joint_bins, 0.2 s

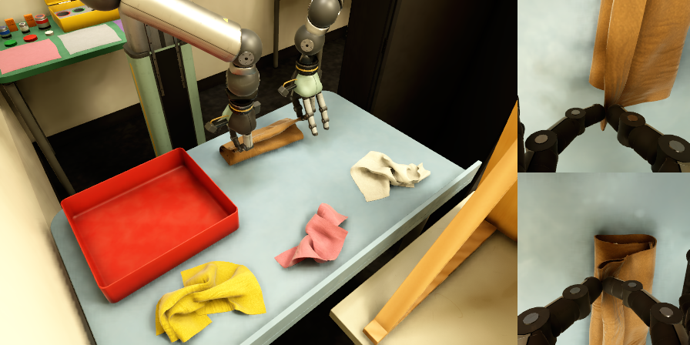R joints 71 9 -111 69 -65 2 -29, 461 -44 77, -21 3 -98, -98 -1 21, 0, tips 0 -10 145, 23 78 145, 0 6 147, -23 77 145. L joints 64 34 -98 88 -67 -20 140, 473 179 86, -2 0 -100, -100 3 2, 0, tips 0 11 145, 23 -84 143, 0 -6 146, -23 -80 144. Torso joints 914. Base. Camera 1103 -440 714, -58 41 -70, 60 80 -2

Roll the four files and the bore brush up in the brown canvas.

125 122 126 113 129 134 121 0 128 128 128 128 128 128 128 128 128 128 128 128 126 125 127 118 132 130 122 0 128 128 128 128 128 128 128 128 128 128 128 128 128 128 128 128
